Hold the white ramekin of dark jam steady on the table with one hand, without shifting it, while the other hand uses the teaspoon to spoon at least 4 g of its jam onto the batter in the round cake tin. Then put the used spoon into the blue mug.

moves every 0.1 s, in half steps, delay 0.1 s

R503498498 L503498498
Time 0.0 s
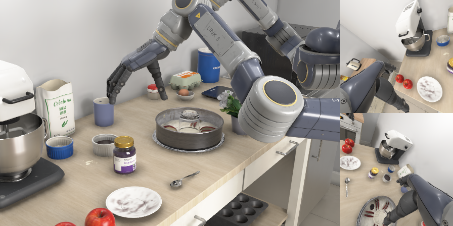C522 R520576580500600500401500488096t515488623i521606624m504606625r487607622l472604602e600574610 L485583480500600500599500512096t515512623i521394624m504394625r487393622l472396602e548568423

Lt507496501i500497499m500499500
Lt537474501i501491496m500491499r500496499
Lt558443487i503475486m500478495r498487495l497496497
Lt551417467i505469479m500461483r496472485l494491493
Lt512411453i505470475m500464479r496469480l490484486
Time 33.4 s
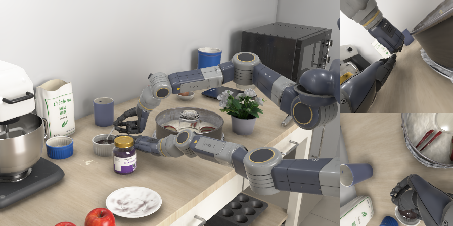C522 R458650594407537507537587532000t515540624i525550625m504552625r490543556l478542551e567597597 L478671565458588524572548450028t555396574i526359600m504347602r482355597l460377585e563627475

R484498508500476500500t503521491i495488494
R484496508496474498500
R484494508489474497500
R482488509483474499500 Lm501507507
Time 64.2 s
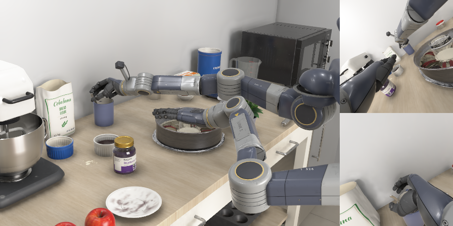C522 R431636630416554495484484597033t515522624i524571625m506570625r490540563l479539556e555609589 L512640552459588523573547450028t555396574i527359600m504347602r483356597l460377585e549622449

Rl500500503
hold
Lr500500501
hold
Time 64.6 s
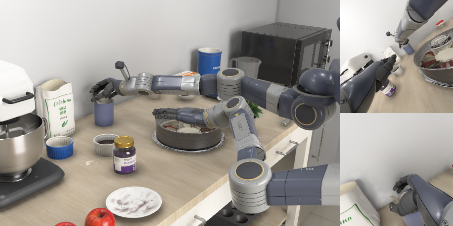C522 R431636630416554495484484597034t515522625i524571625m506571625r490540566l478539559e555609589 L512640552459588523573547450028t555396574i527359600m504347602r483356597l460377585e549622449

R505494497 Li500500499
R507490496
R514482496
R519474496 Li500496495r500500499
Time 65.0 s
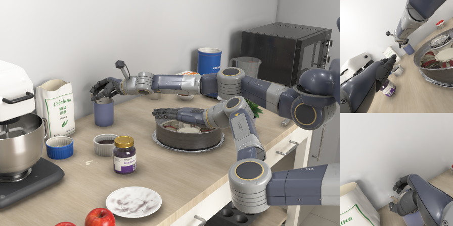C522 R432635630416554495484484597034t515522625i524571625m506571625r490540566l478539559e556608589 L511640552459588523573547450027t555396574i526361602m504347602r483356598l460377585e549622449

R527466498
R531460498
R540454501
R549448504
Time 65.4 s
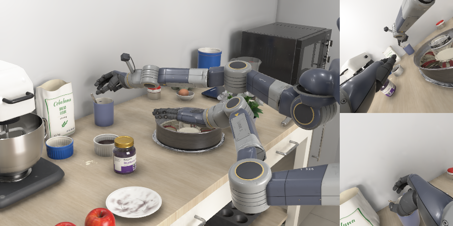C522 R437628630416554495484484597034t515522625i524571625m506571625r490540566l478539559e561604594 L512640552459588523573547449028t555396574i526360601m504347602r483356597l460377585e549622449

R554444505
R554446505 Lr500500501
R547456505
R532470502
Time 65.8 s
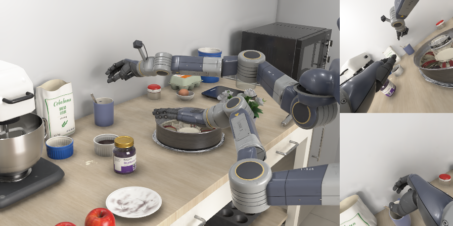C522 R448617632416554496484483597034t515522625i524571625m506571625r490540566l478539559e573596600 L512640552459588523573547449028t555396574i526360601m504347602r483355597l460377585e549622449

R516482500e513504506
R508492498
hold
Lr500500499
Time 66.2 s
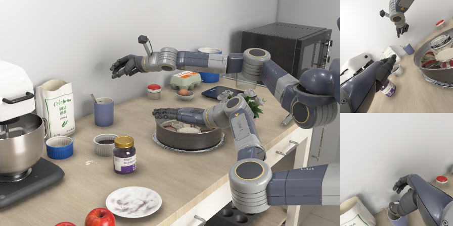C522 R451614632416554495484484597034t515522625i524571625m506571625r490540566l478539559e577595602 L511640552459588523573547450028t555396574i526360601m504347602r483356598l460377585e549622448

hold
hold
hold
hold
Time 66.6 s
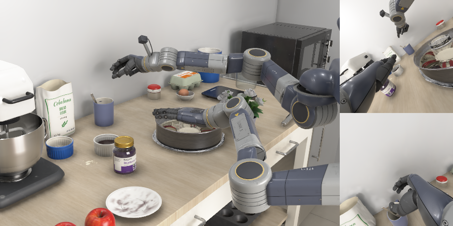C522 R451614632416554495484484597034t515522625i524571625m506571625r490540566l478539559e577595602 L512640552459588523573547450028t555396574i526359601m504347602r483356597l460377585e549622448

hold
hold
hold
hold
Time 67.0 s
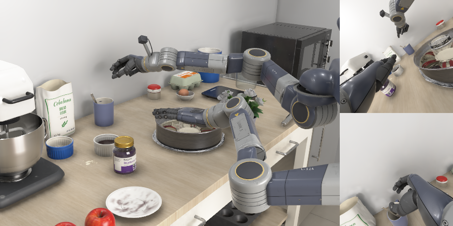C522 R451614632416554495484484597034t515522625i524571625m506571625r490540566l478539559e577595602 L512640552459588523573547450028t555396574i526359601m504347602r483356597l460377585e549622449

hold
hold
hold
hold
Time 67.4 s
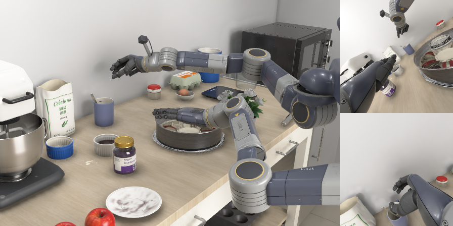C522 R451614632416554495484484597034t515522625i524571625m506571625r490540566l478539559e577595602 L512640552459588523573547450028t555396574i526359601m504347602r483356597l460377585e549622449

hold
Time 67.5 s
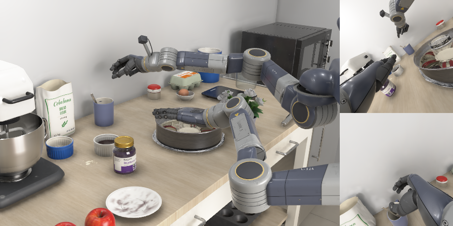C522 R451614632416554495484484597034t515522625i524571625m506571625r490540566l478539559e577595602 L512640552459588523573547450028t555396574i526359601m504347602r483356597l460377585e549622449

hold
hold
hold
hold
hold
hold
hold
hold
hold
hold
hold
hold
hold
hold
hold
hold
hold
hold
hold
hold
hold
hold
hold
hold
hold
hold
hold
hold
hold
hold
hold
hold
hold
hold
hold
hold
hold
hold
hold
hold
hold
hold
hold
hold
hold
Li500500499
hold
hold
Li501496495
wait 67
Li500500499
hold
hold
Li500496495
done
